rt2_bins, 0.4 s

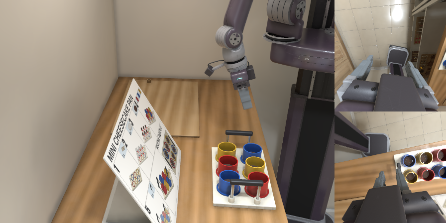R 308 -260 1036, -8 32 -95, 97 24 0, 32. L 442 212 1093, 0 0 -100, 0 -100 0, 94. Base. Camera 1437 -150 1594, -84 -28 -47, -32 95 0

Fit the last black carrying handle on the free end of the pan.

1 128 128 128 128 128 128 168 128 128 128 128 128 128 0 128 128 128
